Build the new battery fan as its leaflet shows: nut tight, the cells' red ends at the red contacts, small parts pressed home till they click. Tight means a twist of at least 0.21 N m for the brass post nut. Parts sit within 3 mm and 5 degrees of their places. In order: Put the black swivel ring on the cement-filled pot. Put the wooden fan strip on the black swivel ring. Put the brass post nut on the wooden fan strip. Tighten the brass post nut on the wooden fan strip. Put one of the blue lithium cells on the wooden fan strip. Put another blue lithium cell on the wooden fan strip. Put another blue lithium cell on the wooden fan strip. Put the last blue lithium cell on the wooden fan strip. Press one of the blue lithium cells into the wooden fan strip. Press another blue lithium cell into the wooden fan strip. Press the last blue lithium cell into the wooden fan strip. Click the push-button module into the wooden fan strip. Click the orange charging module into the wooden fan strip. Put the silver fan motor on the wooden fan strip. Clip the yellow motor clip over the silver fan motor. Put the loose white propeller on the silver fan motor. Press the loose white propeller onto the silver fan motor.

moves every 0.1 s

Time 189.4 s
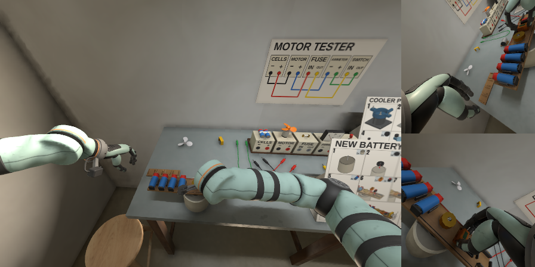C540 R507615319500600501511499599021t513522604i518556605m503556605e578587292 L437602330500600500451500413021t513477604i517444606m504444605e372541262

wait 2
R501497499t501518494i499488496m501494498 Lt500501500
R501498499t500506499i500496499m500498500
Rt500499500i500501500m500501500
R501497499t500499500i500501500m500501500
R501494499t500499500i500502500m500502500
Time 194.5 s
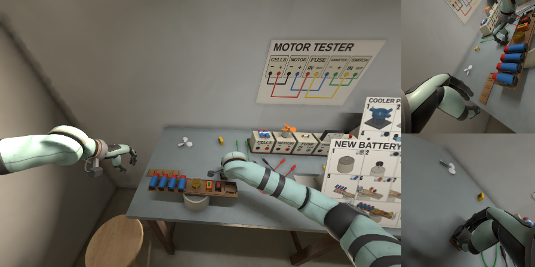C540 R526637347500600500507500600021t513523604i518556605m504557605e587598282 L437603331500600500451500413022t513478604i517444606m504444605e372541262

R501480499
R501473499
R501467499e502486509
R500465499e502484510
R500464499
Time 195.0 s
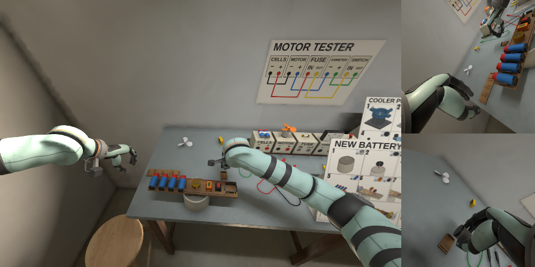C540 R526623347500600500507500600021t513523604i518556605m504557605e588592285 L437603331500600500451500413022t513478604i517444606m504444605e372541262

R501463499
R501464498
R501467492
R501471484500501500500
R500480470
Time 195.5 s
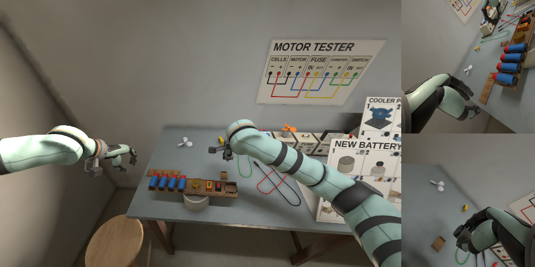C540 R526605344499600500508500600021t513523604i518556605m504557605e589584289 L437603331500600500451500413022t513478604i517444606m504444605e372541262

R500490457500501500500
R500498449
R501503449499501500500
R501504461
R500503476
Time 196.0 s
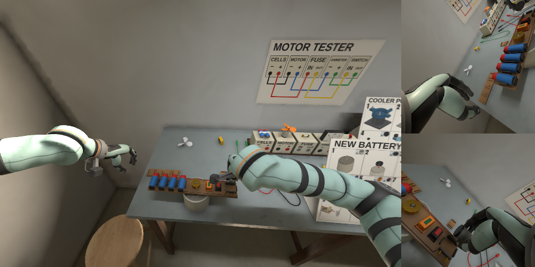C540 R526604320499600501509499600021t513523604i518556605m504557605e595582287 L437602331500600501451501413022t513478604i517444606m504444605e372541262

R500502488499501499500
hold
R501499498499500500500
hold
hold
hold
